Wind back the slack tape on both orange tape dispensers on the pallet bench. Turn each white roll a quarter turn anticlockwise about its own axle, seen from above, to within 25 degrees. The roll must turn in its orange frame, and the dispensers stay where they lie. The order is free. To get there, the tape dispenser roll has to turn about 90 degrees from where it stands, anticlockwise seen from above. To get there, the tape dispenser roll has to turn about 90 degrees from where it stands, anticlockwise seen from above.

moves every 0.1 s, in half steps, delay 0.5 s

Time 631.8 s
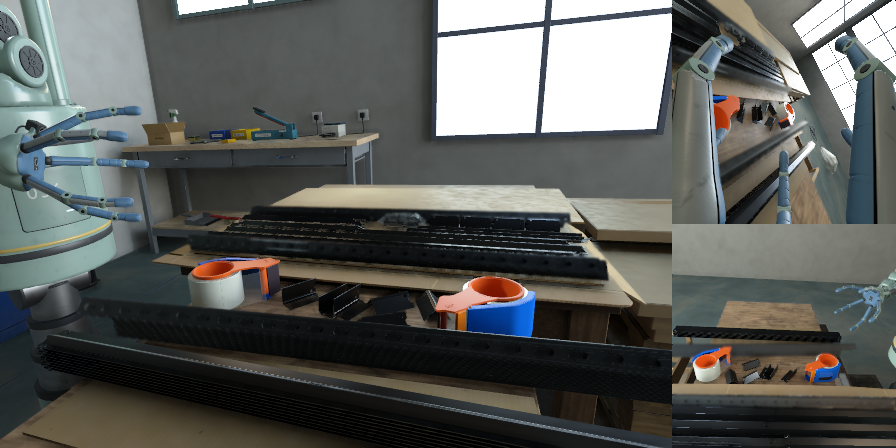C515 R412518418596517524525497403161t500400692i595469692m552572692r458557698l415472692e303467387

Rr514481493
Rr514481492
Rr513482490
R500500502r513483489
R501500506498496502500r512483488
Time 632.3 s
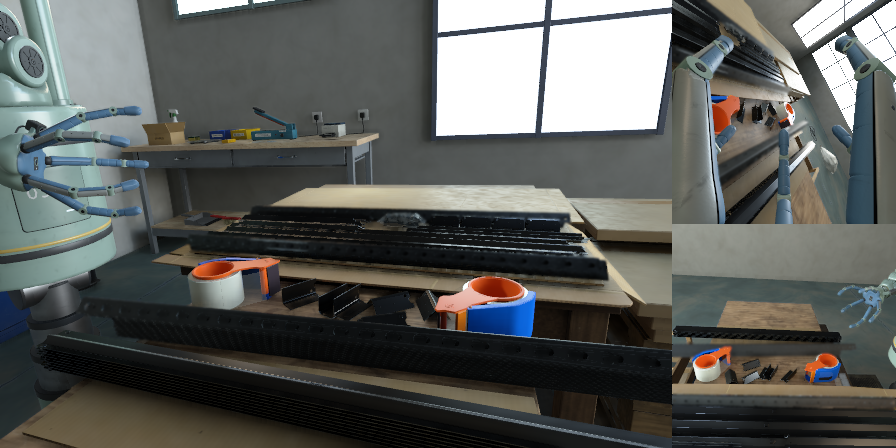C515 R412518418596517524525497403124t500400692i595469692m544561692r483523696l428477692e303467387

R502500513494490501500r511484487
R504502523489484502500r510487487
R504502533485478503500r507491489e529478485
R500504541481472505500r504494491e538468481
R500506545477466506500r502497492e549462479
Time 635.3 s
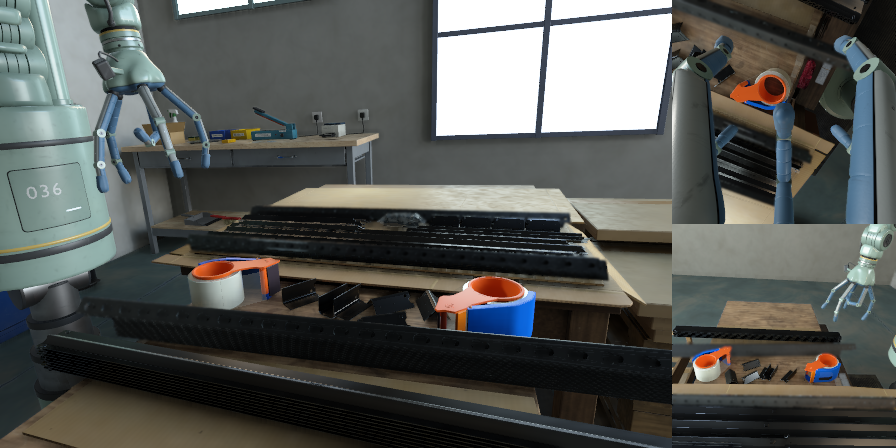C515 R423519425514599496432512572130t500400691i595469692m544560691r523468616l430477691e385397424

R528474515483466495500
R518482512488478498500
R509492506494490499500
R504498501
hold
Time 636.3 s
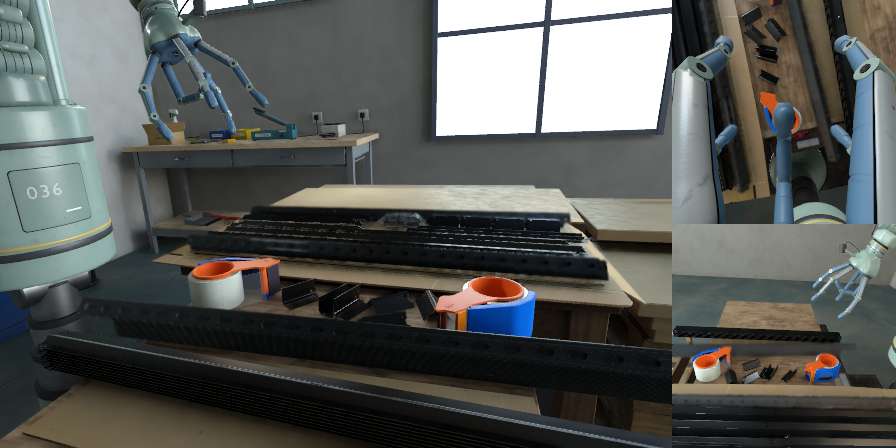C515 R444502431536591478407534486130t500400691i595469692m544560691r523468616l430477691e386388444

R500528500e498528498
R500536500e500536500
R500546500e503542505
R500552500e506546509
R500552500e507546507
R500544500e500542500
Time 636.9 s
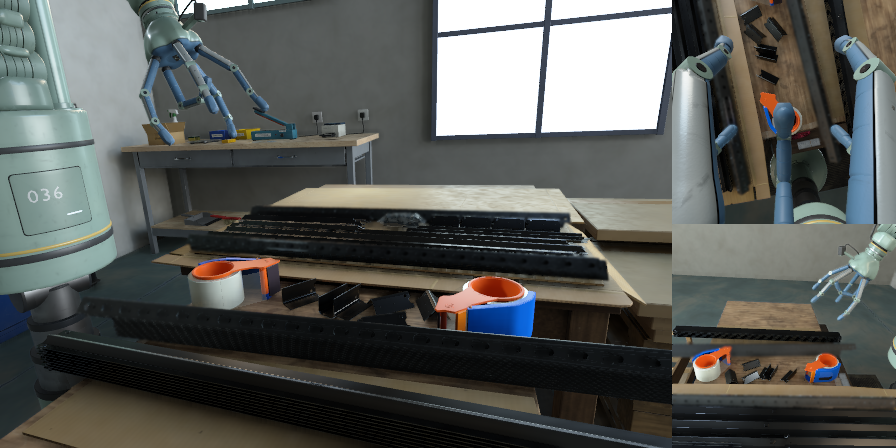C515 R444505431536591478407534487130t500400691i595469692m544560691r523468616l430477691e386390443

R500538500e498540500
R500540500e498540500
R500544500e502542502
R500542500e500542500
R500542500e498542500
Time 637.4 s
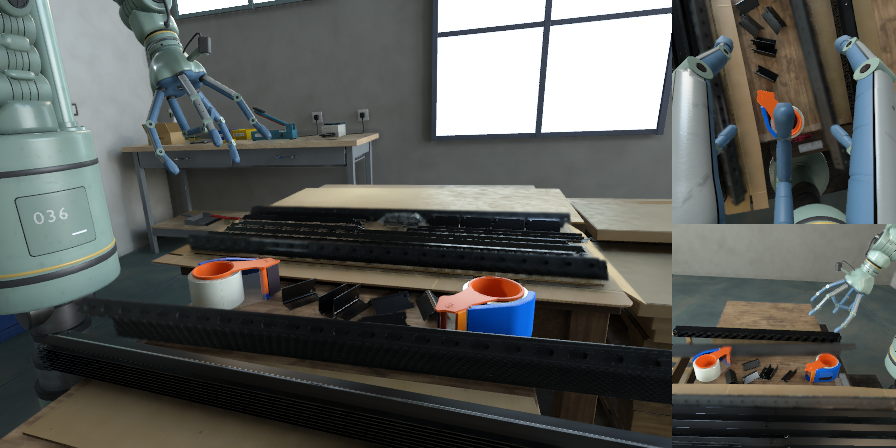C515 R444518431536591478407534487130t500400691i595469692m544560691r523468616l430477691e387401445

R500542500e498542500
R500542500e498542498
R500540500e498542500
R500542500e498542500
R500542500e498542500
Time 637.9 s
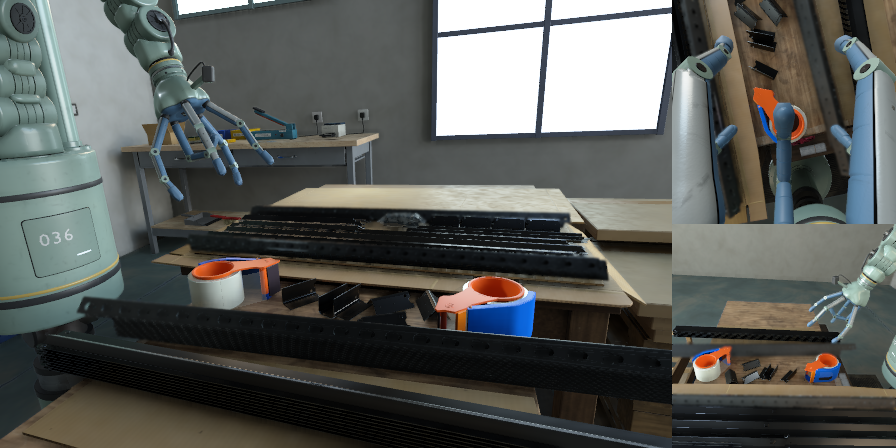C515 R444529431536591478407534487130t500400691i595469692m544560691r523468616l430477691e387412445

R500544500e502544500
R500542500e500542500
R500542500e498542500
R500544500e500544500
R500544500e500544500
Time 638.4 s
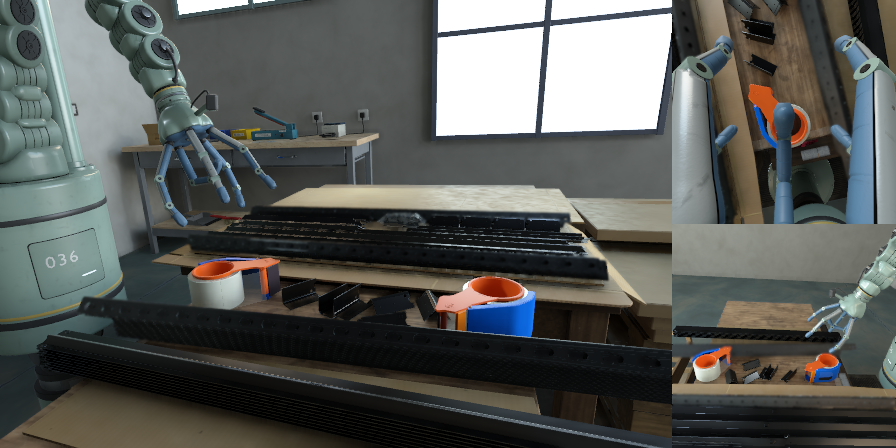C515 R444540431536591478407534487130t500400691i595469692m544560691r523468616l430477691e387423445

R500540500e496542497
R500534500e492540490
R500524500e490532490
R500514502e495516495
R500504500e500504500
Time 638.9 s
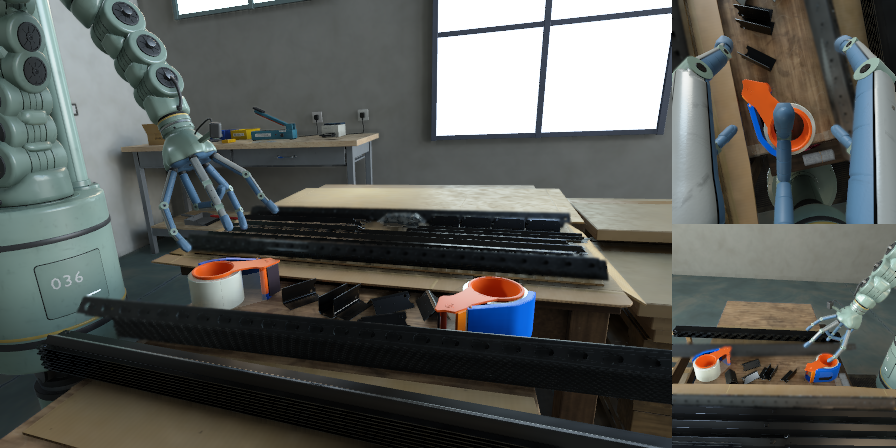C515 R444552431536591478407534487130t500400691i595469692m544560691r523468616l430477691e387435445

Re504500503
hold
hold
R496514501
R491528502
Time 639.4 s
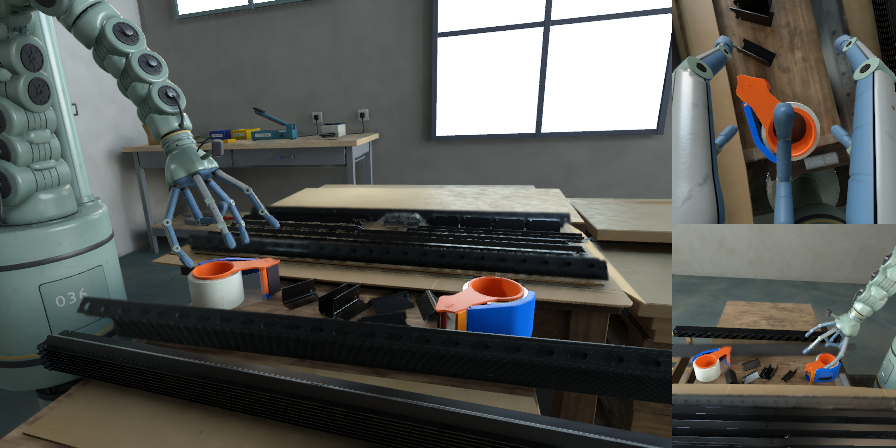C515 R444558431537591479407534487130t500400691i595469692m544560691r523468616l430477691e385444443

R489536504
R489536502
R491534502
R496532501
R498522500
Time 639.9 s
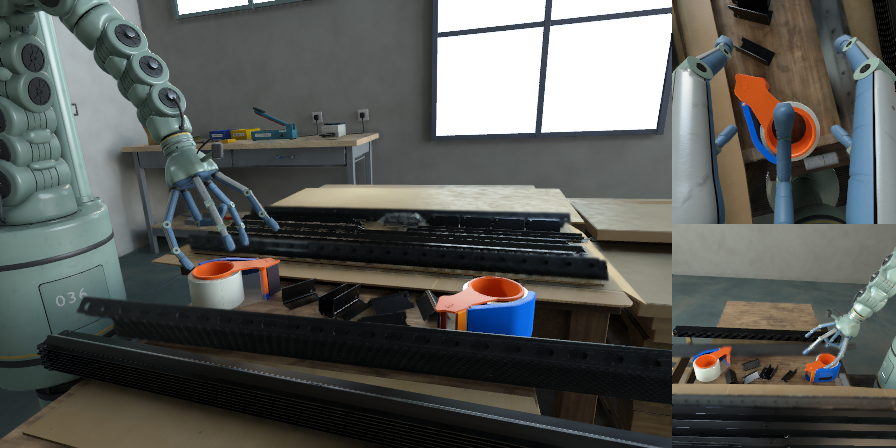C515 R443560431536591478407534487130t500400691i595469692m544560691r523468616l430477691e386444444

R500512500
hold
R500502500
hold
hold
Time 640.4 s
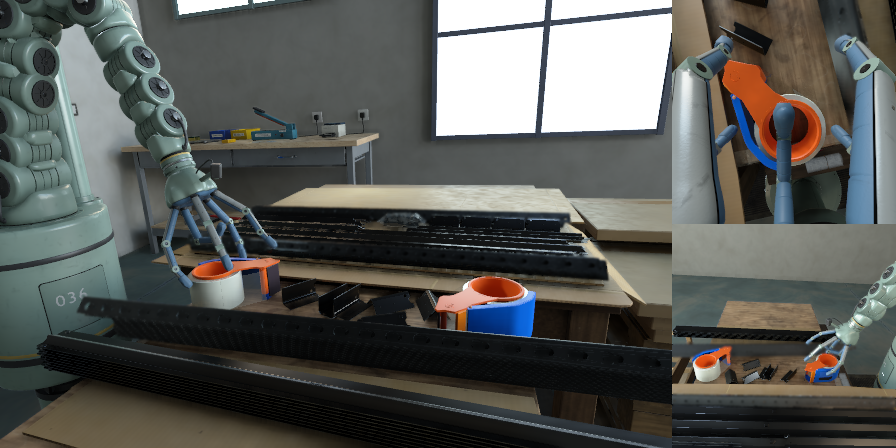C515 R442569431536591478407534486130t500400691i595469692m544560691r523468616l430477691e393449457

Rm494492501l510503501
Rm494491501
Rm494491501l510503501
Rm495493500l509503500
Rm494491500l510503500
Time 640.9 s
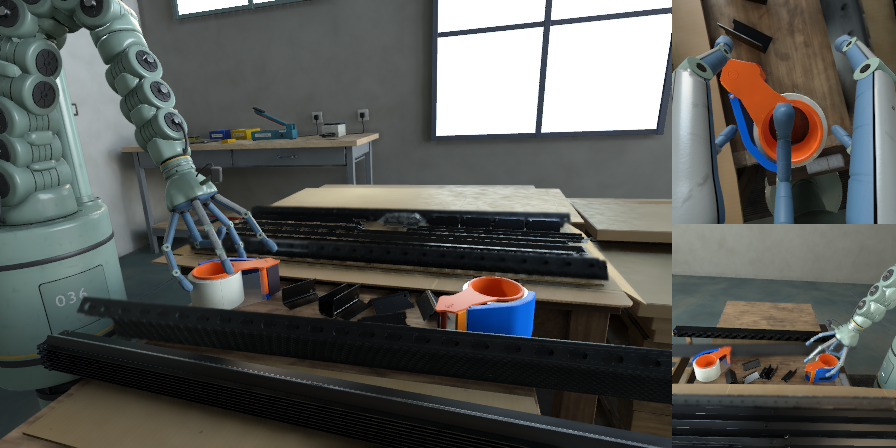C515 R442570431536591478407534487130t500400691i595469692m544560691r523468616l430477691e394451460

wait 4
R504500499500492500500
R509502498500486500500
R509502498500486500500
R506502499500486500500
R506502499500488500500
R506502499500490500500
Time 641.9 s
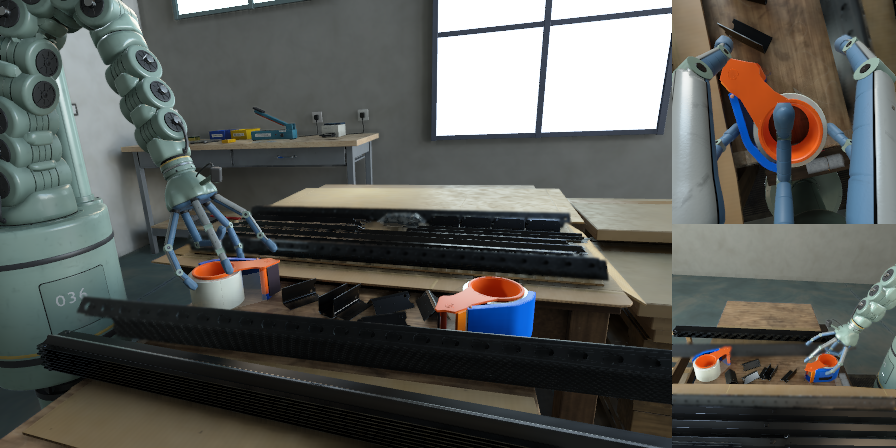C515 R442570431536591478407534487125t500400691i595469692m539553692r523468616l438480692e394451460

R504502499500490500500
R504502499500490500500
hold
hold
hold
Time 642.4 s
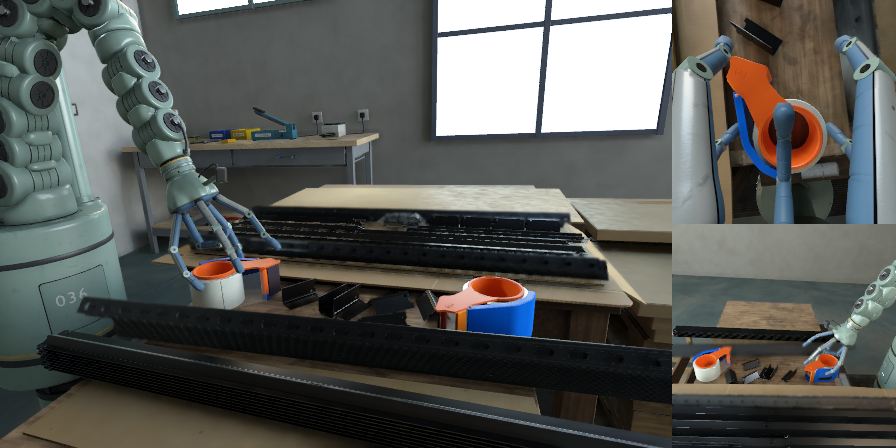C515 R444570431539591483409534475124t500400691i595469692m538552692r523468616l438480692e395451458

hold
Rm506508500l492497500
Rm506509499l490497499
Rm506509499l490497499
Rm504506500l494498500
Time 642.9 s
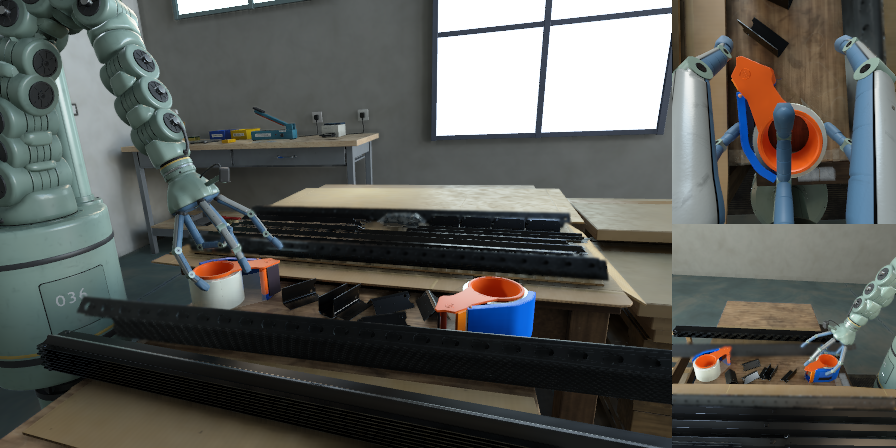C515 R445570431540591485411534470122t500400691i595469692m537550692r523468616l439480692e395452457

Rm502502500l498499500
Rl501500500
hold
hold
hold
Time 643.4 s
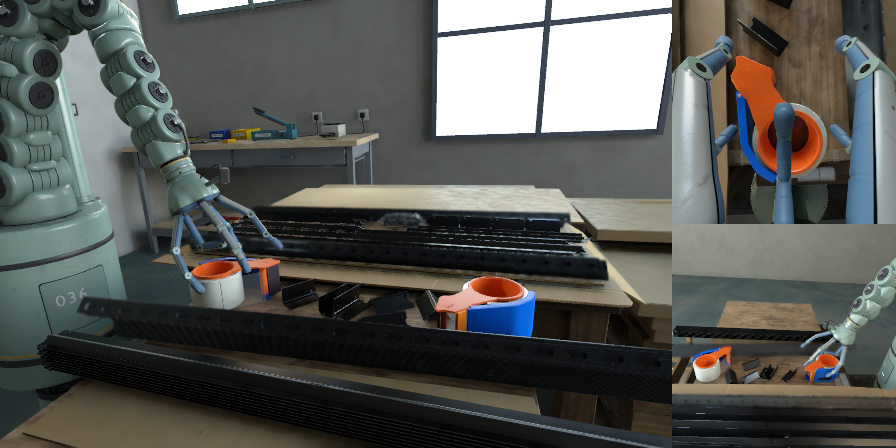C515 R445570431540591485411534470129t500400691i595469692m543559691r523468616l429477691e395452457

R496500501500512500500
R489498502500524500500
R487498504500528500500
R487498502500526500500
R493498503500516500500
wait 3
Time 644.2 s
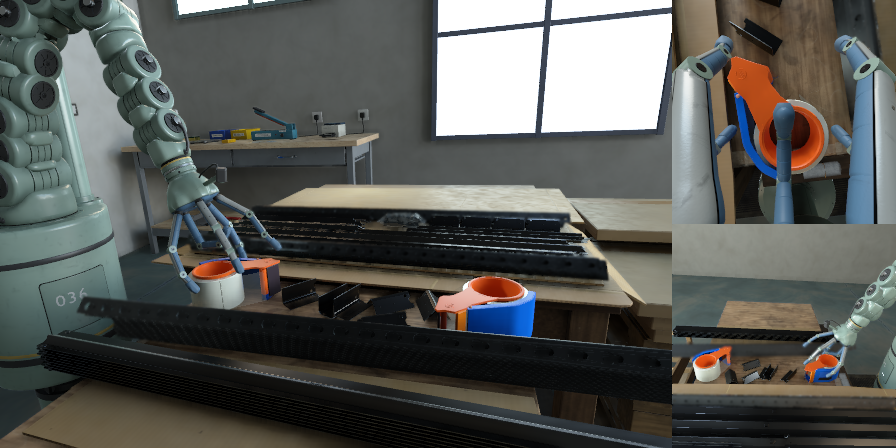C515 R443570431538591481408534480131t500400691i595469692m544561691r523468616l429477691e395451459

Rm494492501l509503501
Rm494491501l510503501
Rm494491501l510503501
Rm495494500l507502500
Rm494492500l510503500
hold
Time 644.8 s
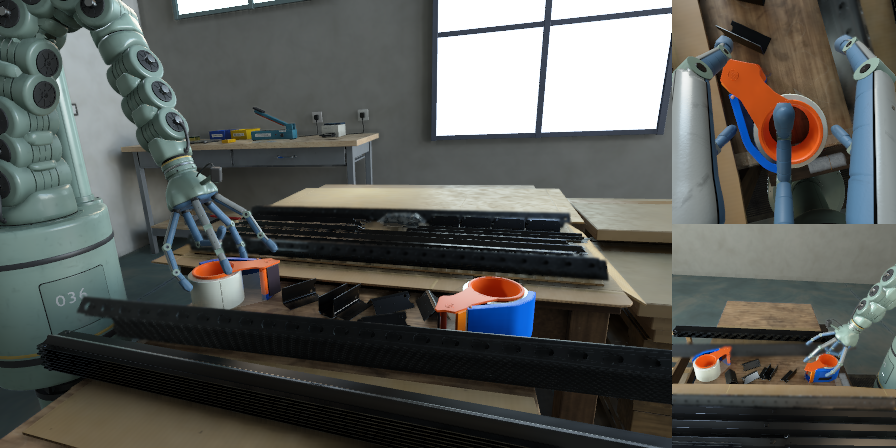C515 R442570431536591478407534489131t500400691i595469692m544561691r523468616l429477691e394451460

R500500500500502500500
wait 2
R504500499500492500500
R509502498500484500500
R509502496500482500500
R507502497500484500500
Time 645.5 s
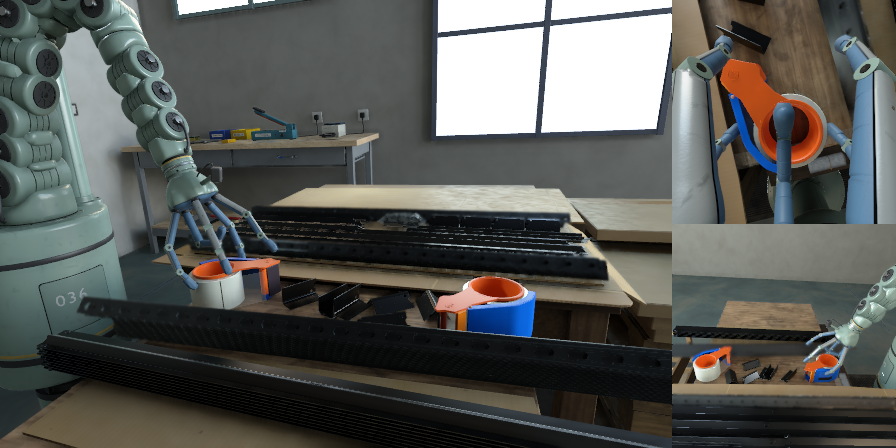C515 R442570431536591478407534489124t500400691i595469692m539553692r523468616l438480692e394451460

R506502499500488500500
R506502499500488500500
R506502499500488500500
R504502499500490500500
R502502498500494500500
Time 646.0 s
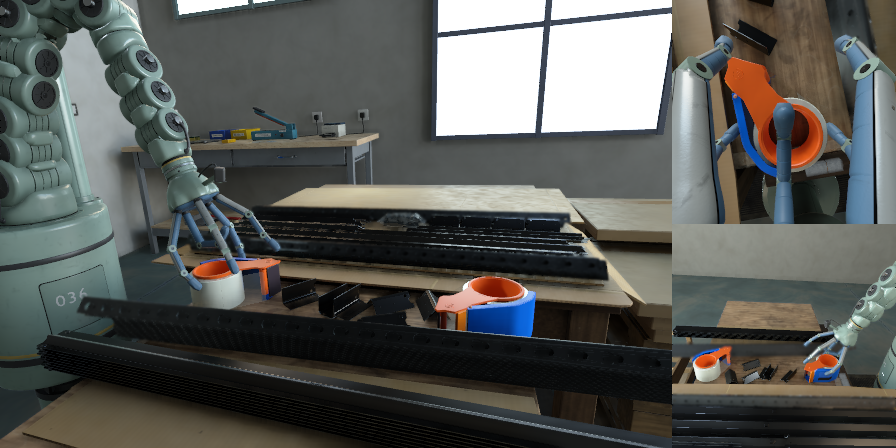C515 R443570431538591481408534481124t500400691i595469692m538552692r523468616l438480692e395451459

hold
hold
Rm497496500
Rm506508500l491497500
Rm506509499l490497499
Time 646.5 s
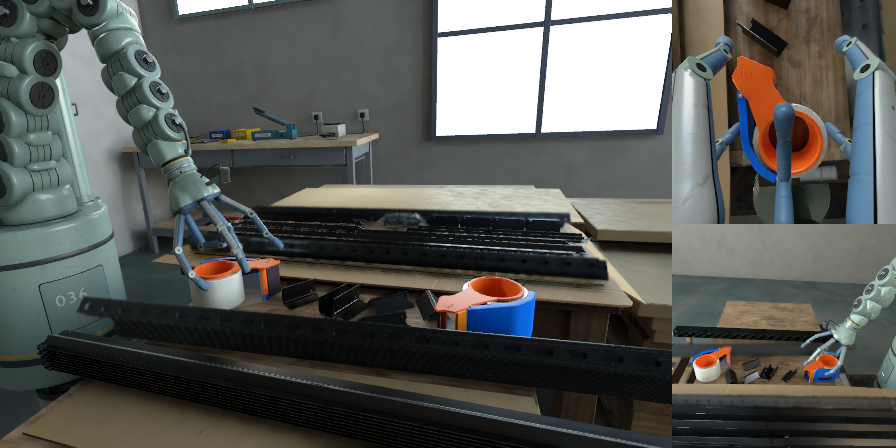C515 R445570431539591485410534471122t500400691i595469692m537550692r523468616l440480692e395451457

Rm506509499l490497499
Rm504506500l494498500
Rm502503500l498499500
Rl501500500
Rm499499500
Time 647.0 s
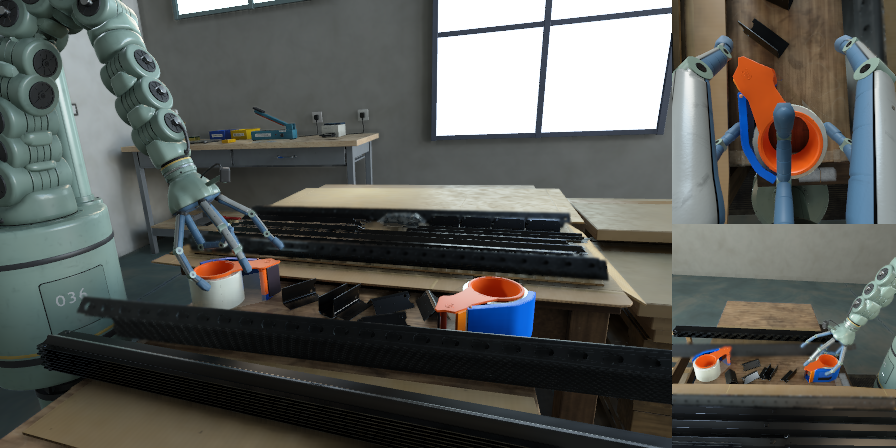C515 R445570431540591485411534470123t500400691i595469692m537551692r523468616l438480692e395452457

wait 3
R496498501500512500500
R489498502500526500500
R485498503500532500500
R487498504500528500500
R491498502500518500500
hold
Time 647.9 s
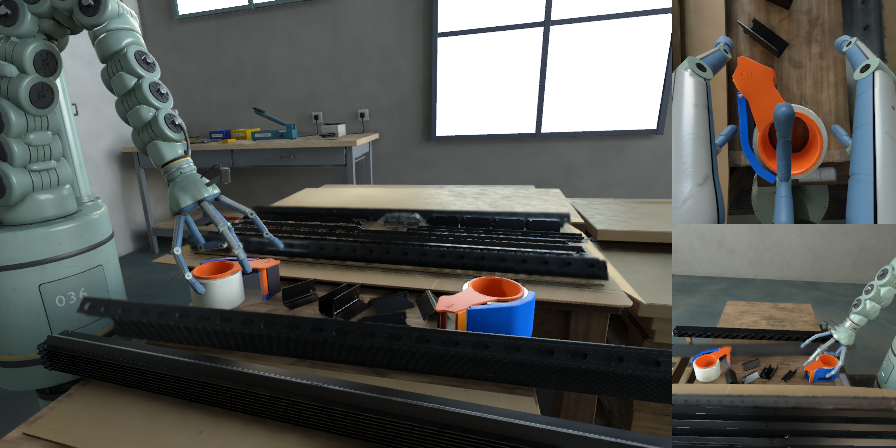C515 R445570431540591485411534470130t500400691i595469692m544560692r523468616l429477691e396452457

hold
hold
Rm494491501l510503501
hold
Rm494492501l510503501
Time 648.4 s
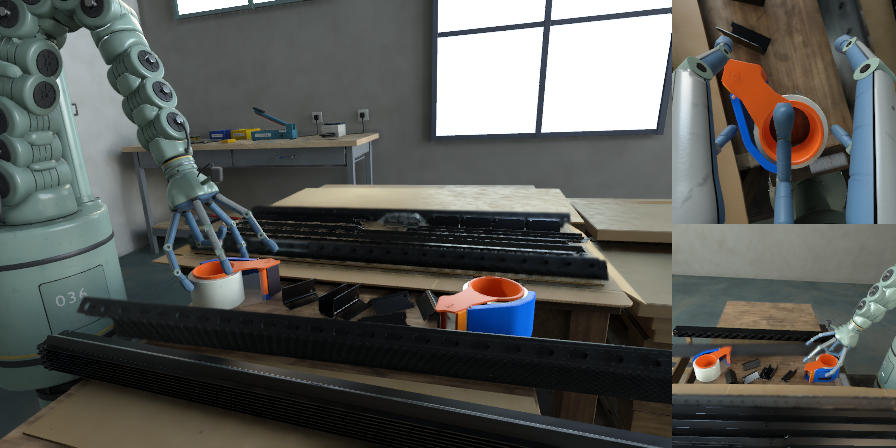C515 R442570431536591477407535491130t500400691i595469692m544560692r523468616l429477691e395451460

Rm496495500l508503500
Rm495494500l509503500
hold
hold
hold
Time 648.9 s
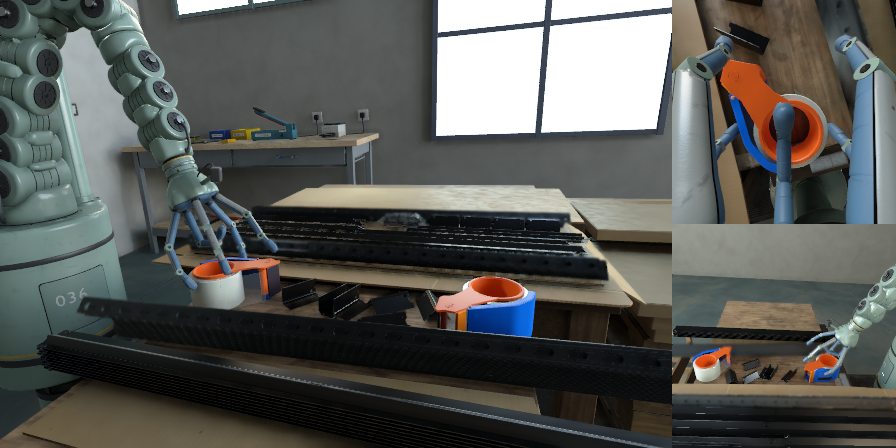C515 R442570431536591477407534491125t500400691i595469692m539553693r523468616l437480692e395451460

hold
R504502499500492500500
R507502497500486500500
R507502497500484500500
R505502497500486500500
R505502497500488500500
R506502499500490500500
R506502499500490500500
R506502499500490500500
hold
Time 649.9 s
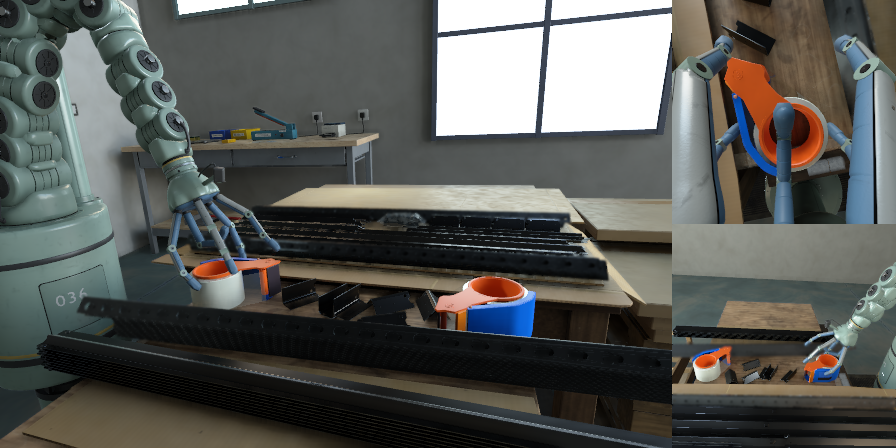C515 R443570431537591480408534484124t500400691i595469692m538553693r523468616l439480692e395451459

hold
hold
hold
Rm506509499l490497499
hold
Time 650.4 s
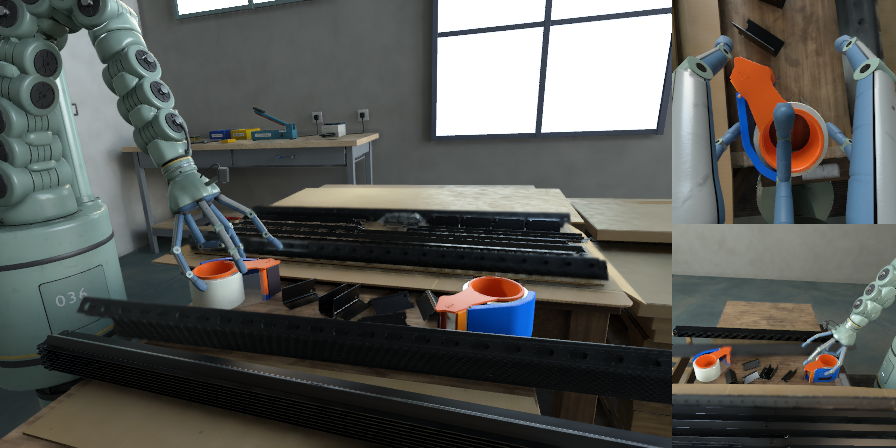C515 R445570431539591484410534475123t500400691i595469692m538552693r523468616l440480692e395451457

Rm506509499l490497499
Rl495498500
Rm501501500l498499500
hold
Rm500499500l501500500
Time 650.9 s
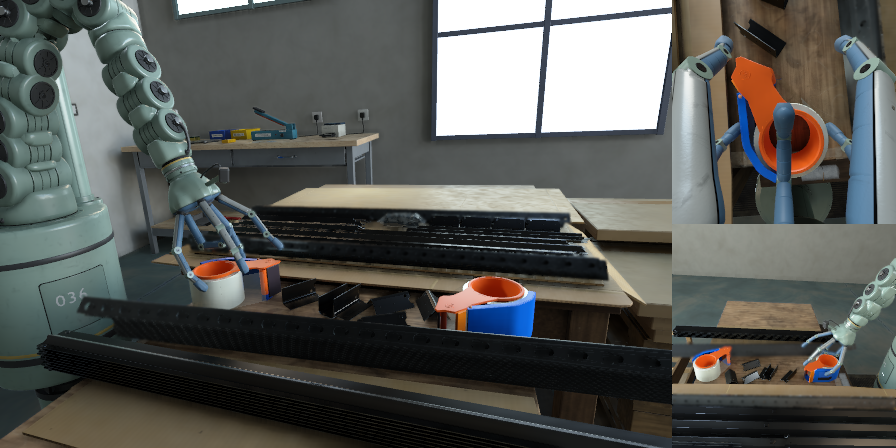C515 R445570431539591484410534474126t500400691i595469692m540555692r523468616l436479692e395451457

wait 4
Re502502513
hold
Re503508525
Re502512533
Re502514533
Re502514531
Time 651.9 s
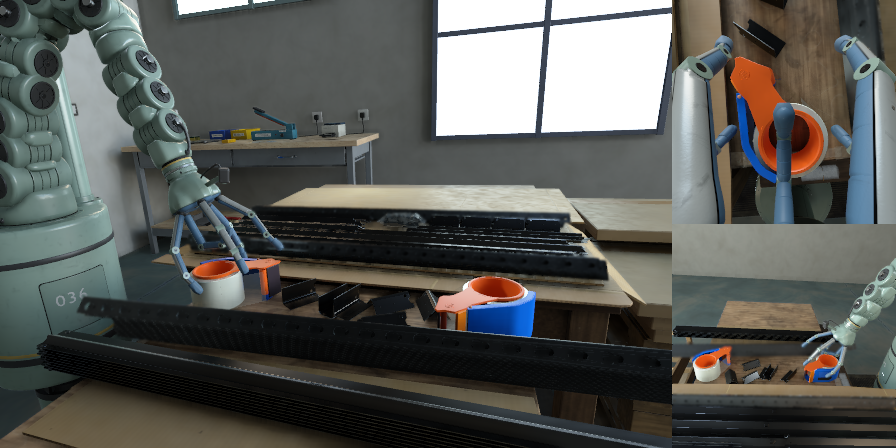C515 R445570431539591484410534474131t500400691i595469692m544560692r523468616l429477691e396452457

Re502516535
Re502520535
Re500522535
R500490500e495512526
R502470500
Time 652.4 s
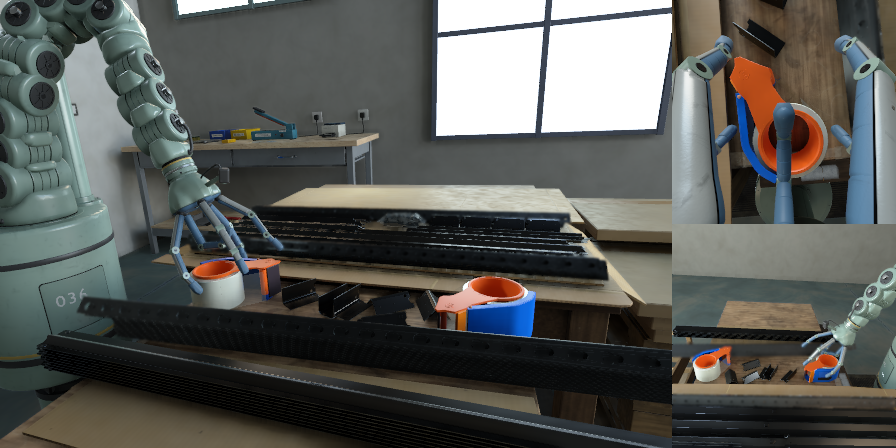C515 R445570431539591484410534474131t500400691i595469692m544560692r523468616l429477691e396454464

R509456496498500498500
R524458490497498493500
R548464485498496491500
R575468478494496487500
R595470471493496482500e530498469
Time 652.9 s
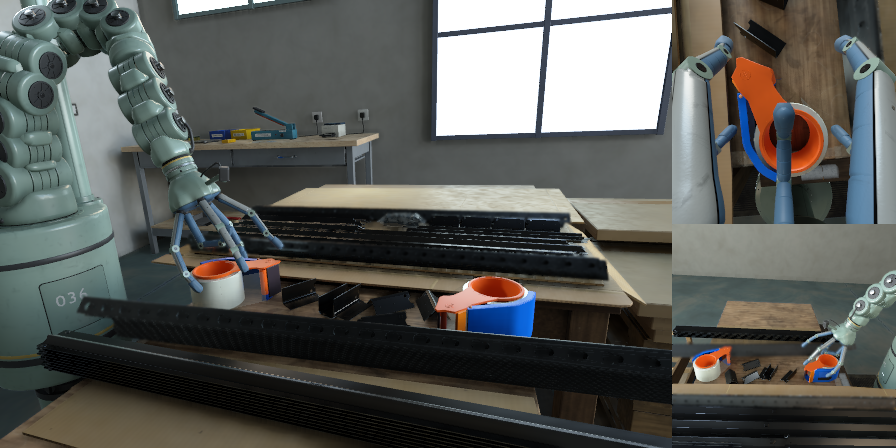C515 R445569431539591484410534474131t500400691i595469692m544560692r523468616l429477691e396458473

R600476468493496480500e534498458
R604480469493494480500e539504454
R604486469492494480500e543514455
R606488467492496480500e543518455
R606490467492496478500e543524455
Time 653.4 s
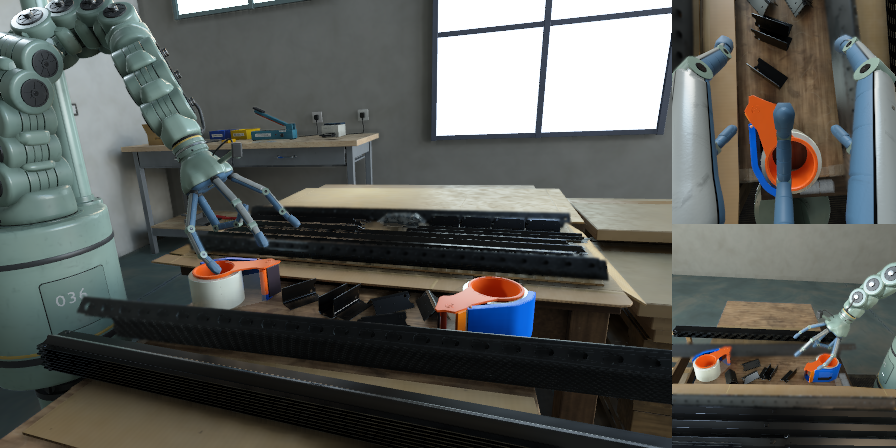C515 R457559427546587482413539471131t500400691i595469692m544560692r523468616l429477691e395456473

R606494467492496480500e545532457
R608494469492496480500e546542462
R608498469492496480500e542550459
R609500470494494478500
R610500468492494478500
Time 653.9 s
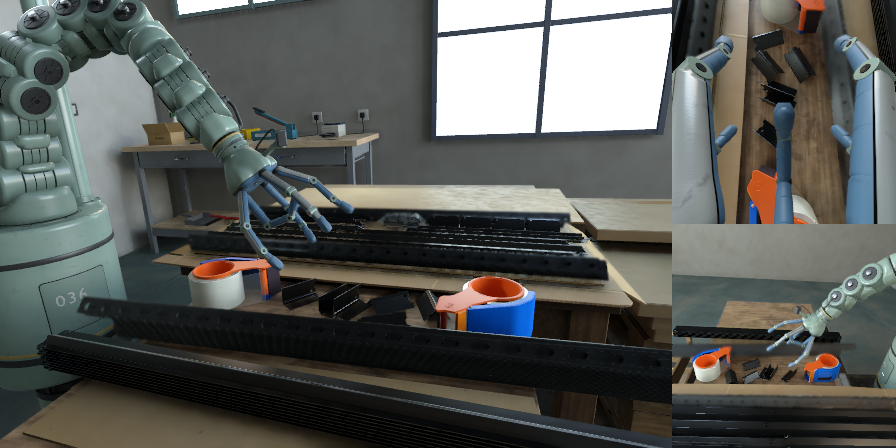C515 R485555419559578479421550465131t500400691i595469692m544560692r523468616l429477691e407458462

R608502469492494480500
R611502470492496478500
R615500465492496478500
R597502469493496480500
R564502471494498487500
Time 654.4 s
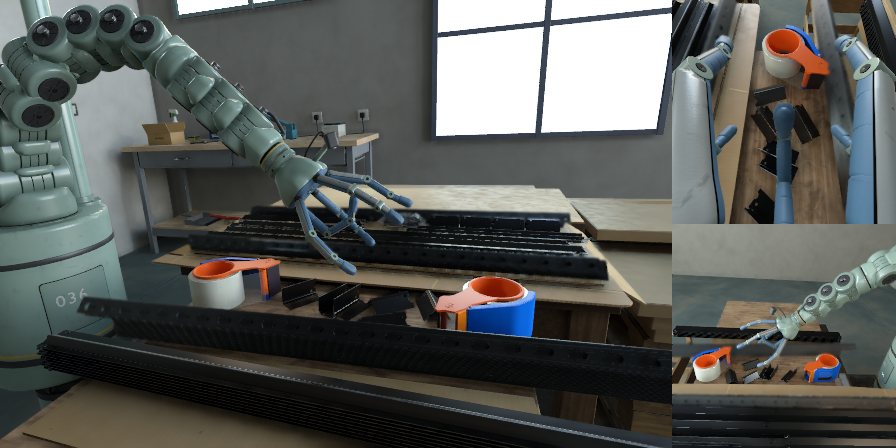C515 R513555410571567477431559458131t500400691i595469692m544560692r523468616l429477691e419468448

R543500479496500489500
R536500484496500491500
R533504486497500493500
R534506492497498493500
R534502490497498493500
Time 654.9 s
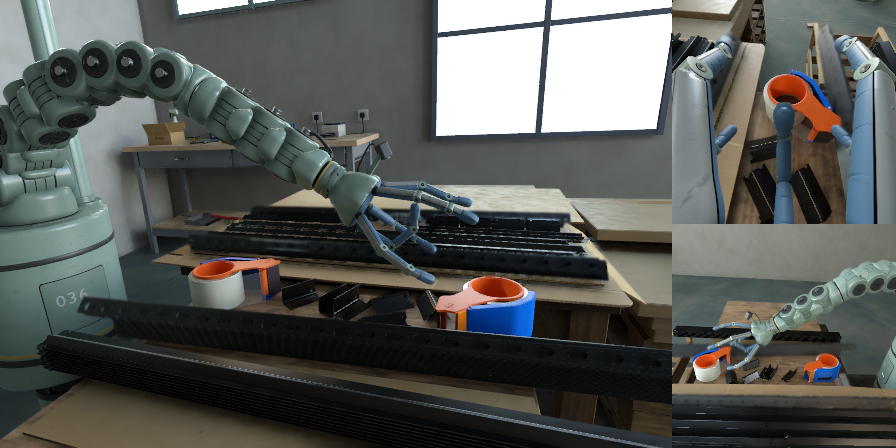C515 R539556404581554477442566452131t500400691i595469692m544560692r523468616l429477691e432483434

R533504488497500493500
R532512492497500495500e517546507
R532514484497500495500e519558516
R535516486497500495500e518568514
R523526484e516562511
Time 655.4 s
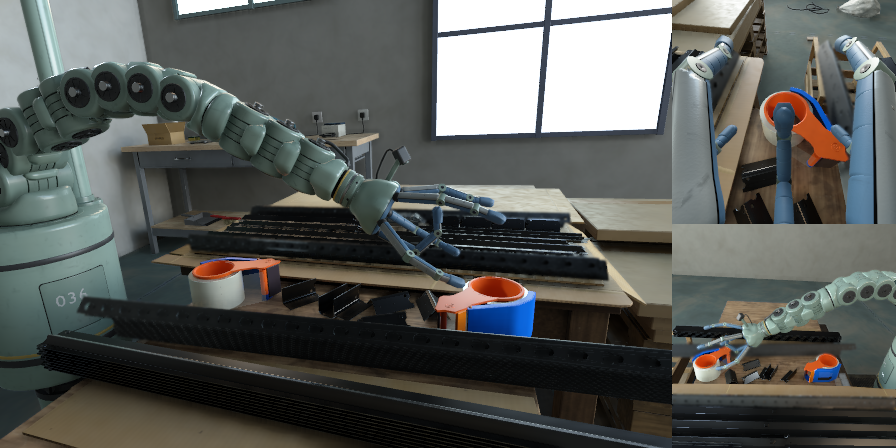C515 R547556400584549477447568450131t500400691i595469692m544560692r523468616l429477691e436492431

R510504490496502497500e505526507
hold
hold
R512516490499500496500
R520530481499500494500
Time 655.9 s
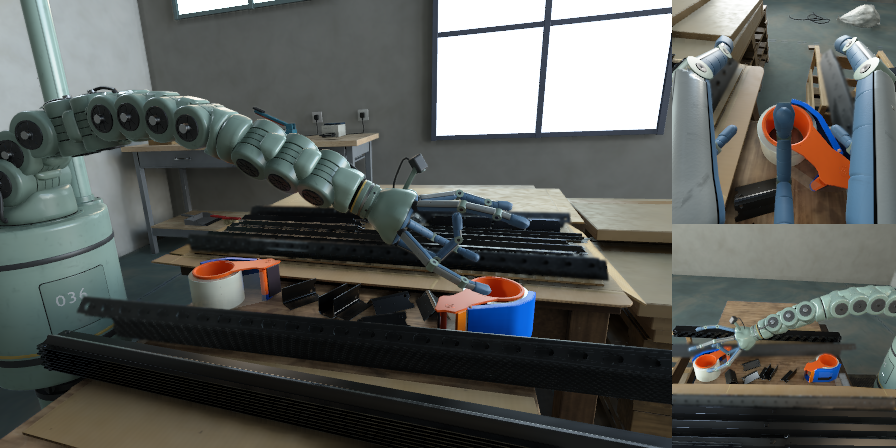C515 R555559398586545477450569448131t500400691i595469692m544560692r523468616l429477691e441503433

R517538485499500496500
R507530495
R502520498
R500514498
hold
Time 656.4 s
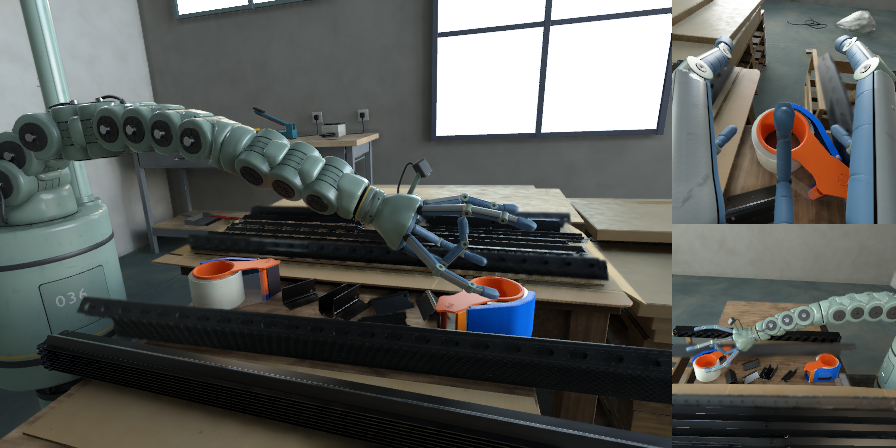C515 R557561396587542476452570448131t500400691i595469692m544560692r523468616l429477691e442508433

hold
hold
hold
Rm495493501l509503501
Rm494492501
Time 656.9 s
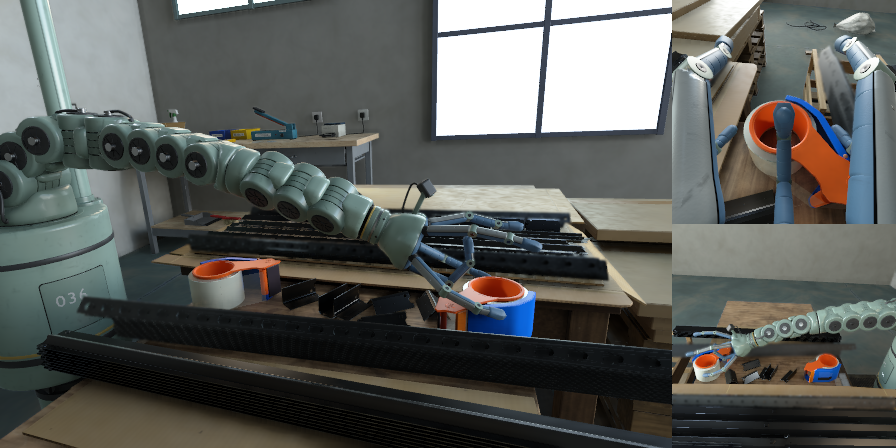C515 R559567395588541476453570447131t500400691i595469692m544560692r523468616l429477691e443519432

Rm495493501l510503501
Rm494492500l509503500
Rm494492500l509503500
Rl509503500
Rm494492500
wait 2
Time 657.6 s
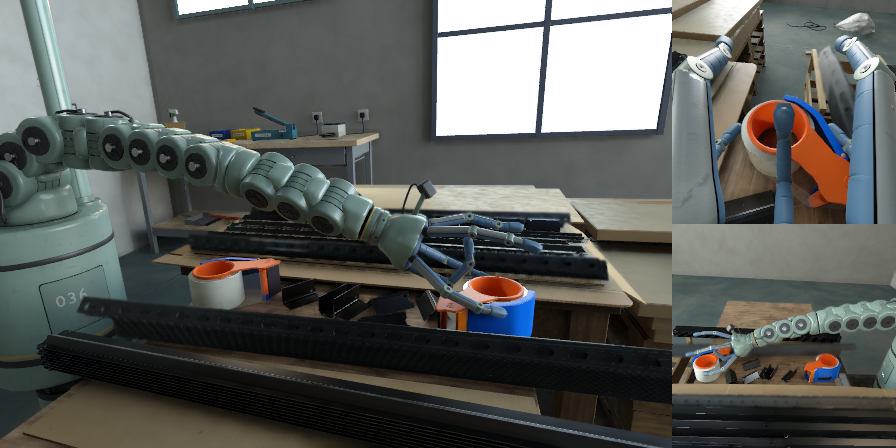C515 R559567395588541476453571447126t500400691i595469692m540554692r523468616l438480692e442519432

R492506499502494502500
R488504498500486500500e486510489
R488502500500484498500e486514487
R491500502500486498500e488514486
R492502500500488500500e488514486
R492500500500488500500e491506482
R492502499500490500500e490510486
R490502498500490500500e491510484
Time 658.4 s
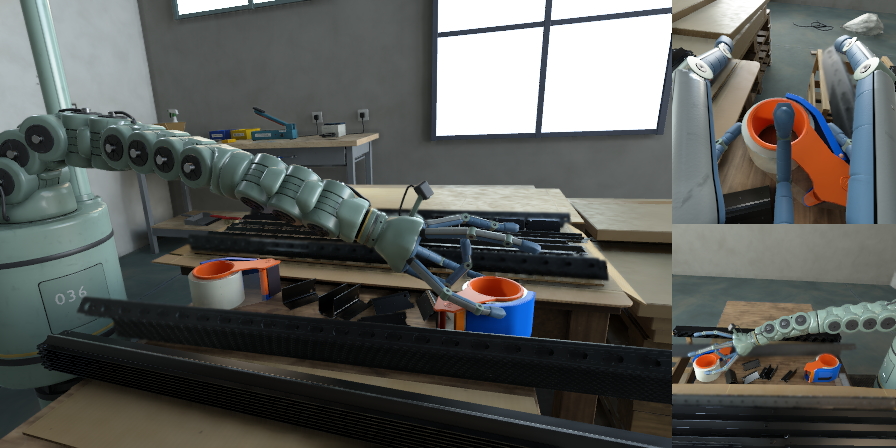C515 R557567395589541481456571445125t500400691i595469692m539554692r523468616l439480692e441520431

hold
hold
Rm498497499
Rm497496499
hold
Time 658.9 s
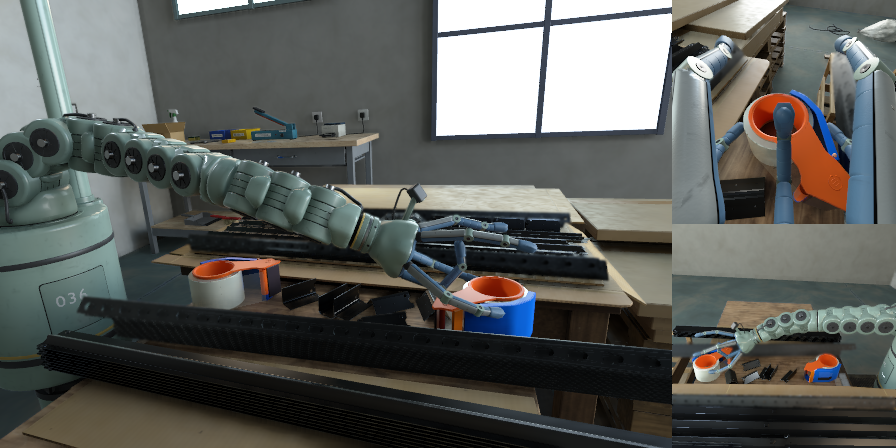C515 R555567395591541490462571440124t500400691i595469692m538552692r523468616l441481692e439523427

Rm499498500l498499500
Rm506508499l490497499
hold
Rm506508499l492497500
Rm503504500
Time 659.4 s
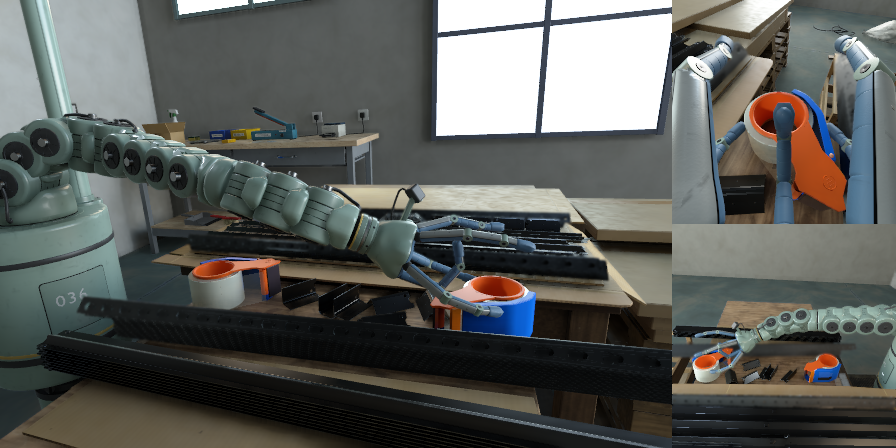C515 R555567396591540492464571439124t500400691i595469692m538552691r523468616l443481692e438523426

Rl499500500
Rm501501501
hold
hold
hold
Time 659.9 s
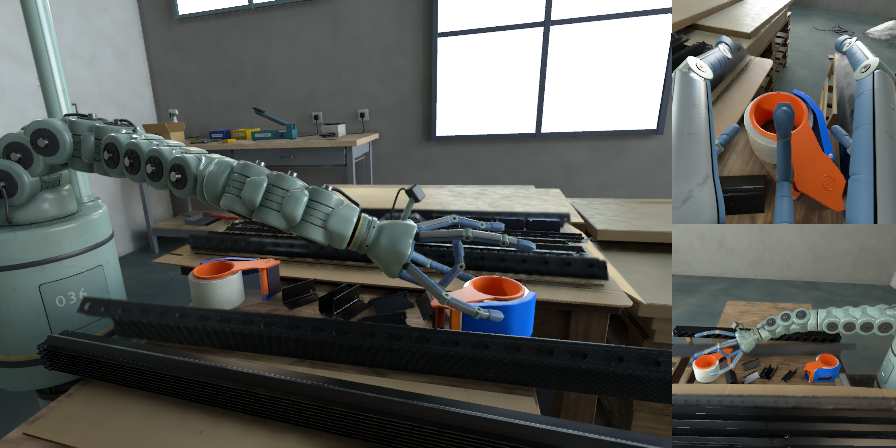C515 R555567396591540492463571440131t500400691i595469692m544560690r523468616l432478692e438523426

hold
Re501488494
Re503478493
Re502476488
R500504500
Re502470480
Re502468476
Re499462471
R502496498500506500500
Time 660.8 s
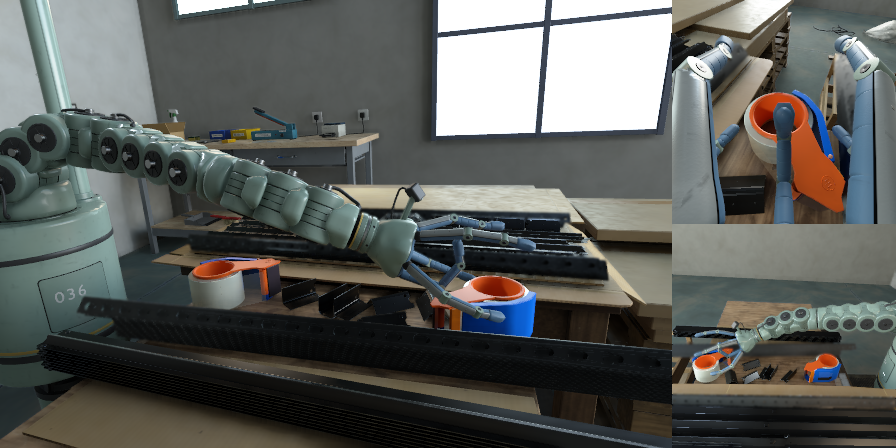C515 R555567396591540492464571440132t500400691i595469692m545562691r523468616l432478692e438521425

R511500506498516498500
R513496505498522498500
R515498507498524498500
R517498505500524498500
R519494506499526496500
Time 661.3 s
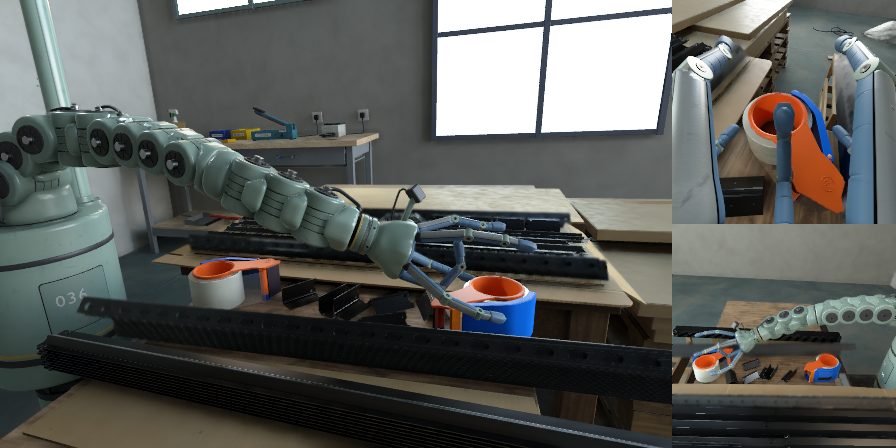C515 R555567395591540492464571440132t500400691i595469692m545562691r523468616l432478692e439516422

R510496502499520496500
hold
R499504496
R502502500500500502500
hold
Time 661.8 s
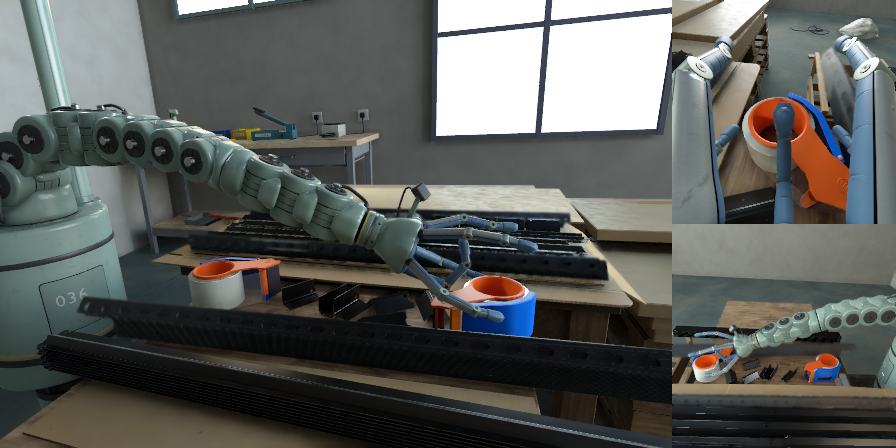C515 R558567396589539476455571447132t500400691i595469692m545562691r523468616l432478692e442517430

R500500498
hold
hold
Rm499498500l502501500
Rm495493501l508503501
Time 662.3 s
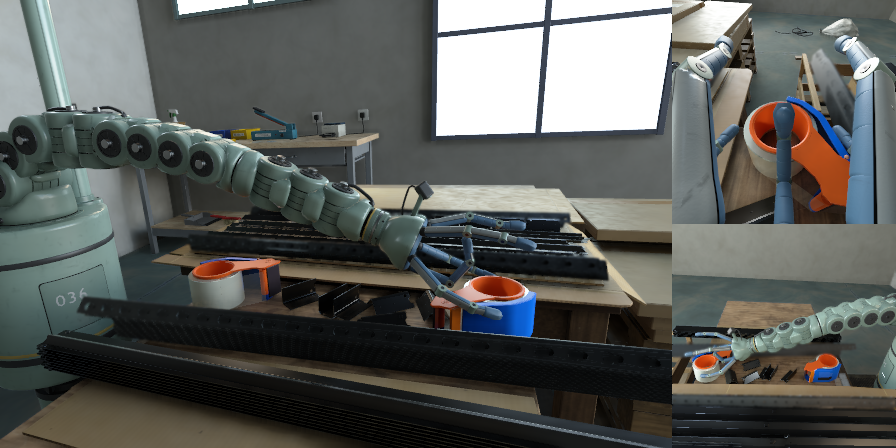C515 R559567396587537468451572450132t500400691i595469692m545562691r523468616l432478692e443518434

hold
Rm495493501l508503500
Rm496494500l508502500
Rm495493500l507502500
Rl508503500
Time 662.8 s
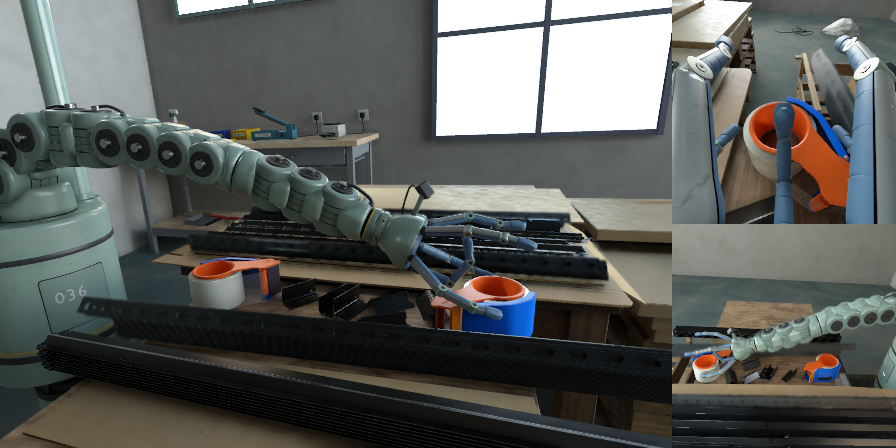C515 R559567396587537468451572450131t500400691i595469692m544561692r523468616l433478692e443518433

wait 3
R496500499500494500500e489500471
R490502500500486500500
R484502497500484500500
R487502504500484500500
R488502498502486500500
R489502496502488500500
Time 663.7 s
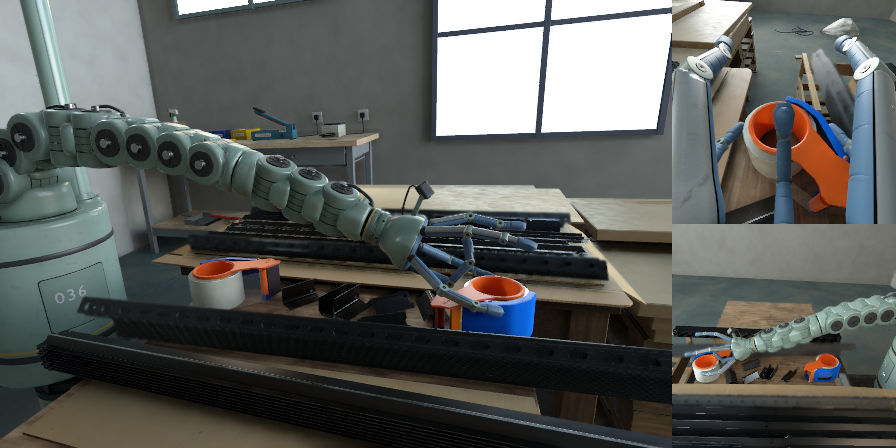C515 R559567396587537468451572450127t500400691i595469692m540555692r523468616l442481692e443518433

R490502498500488500500
R492502500500488500500
R494502501500492500500
hold
hold
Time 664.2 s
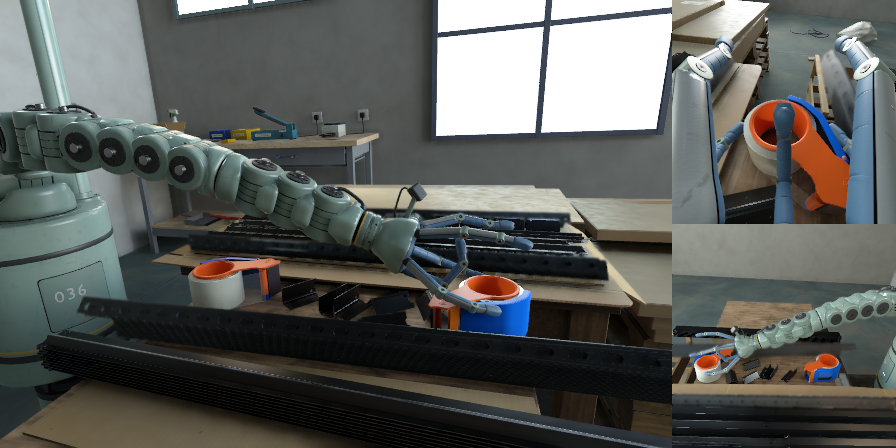C515 R557567397590537479457572445126t500400691i595469692m540555692r523468616l442481693e438518423

Rm503504500l493498500
Rm505507499l492497500
Rl492497500
Rm503505499l492497499
Rm501501500l495498499
